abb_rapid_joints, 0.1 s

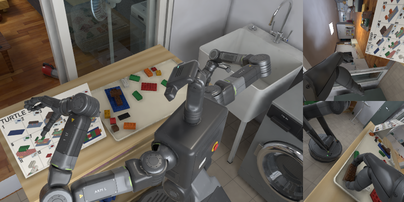R joints 71 109 -93 94 134 -74 -110, 204 -531 29, 0 0 -100, 17 98 0, 59, tips 15 10 124, 23 83 125, 7 84 125, -10 40 63, -21 40 56. L joints 98 63 -45 126 52 -110 1, 423 369 413, 37 69 -62, -92 36 -15, 96, tips 15 12 123, 21 -106 124, 4 -106 125, -13 -107 122, -28 -104 102. Torso joints 276. Base. Camera -268 670 1201, 40 -57 -72, -80 -60 4
T_ROB_R: MoveAbsJ [70.8,109.4,-93.0,94.5,134.3,-74.3,-110.0], vmax, fine, tool0;
T_ROB_R: g_MoveTo 58.6;
T_ROB_R: Set_thumb [15.2,9.8,124.4];
T_ROB_R: Set_index [23.5,83.4,125.2];
T_ROB_R: Set_middle [6.5,83.6,124.9];
T_ROB_R: Set_ring [-10.1,39.9,63.1];
T_ROB_R: Set_little [-21.0,39.6,56.4];
T_ROB_L: MoveAbsJ [98.0,63.2,-45.1,126.0,52.2,-109.6,1.2], vmax, fine, tool0;
T_ROB_L: g_MoveTo 96.0;
T_ROB_L: Set_thumb [15.1,12.0,123.1];
T_ROB_L: Set_index [21.1,-105.7,124.2];
T_ROB_L: Set_middle [4.0,-106.2,125.3];
T_ROB_L: Set_ring [-12.5,-106.9,121.5];
T_ROB_L: Set_little [-28.1,-104.4,102.2];
Set_torso [276.1];
Set_base [0.0,0.0,0.0];

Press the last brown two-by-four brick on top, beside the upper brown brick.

T_ROB_R: MoveAbsJ [71.0,110.1,-90.8,95.3,133.9,-75.9,-108.3], vmax, fine, tool0;
T_ROB_R: g_MoveTo 43.6;
T_ROB_R: Set_thumb [16.0,26.5,122.5];
T_ROB_R: Set_index [22.5,73.4,124.5];
T_ROB_R: Set_middle [6.5,74.5,123.2];
T_ROB_R: Set_ring [-10.1,39.9,60.6];
T_ROB_R: Set_little [-21.0,39.6,54.4];
T_ROB_L: MoveAbsJ [97.9,63.3,-45.1,126.1,52.1,-109.5,1.2], vmax, fine, tool0;
Set_base [0.0,-0.1,0.0];
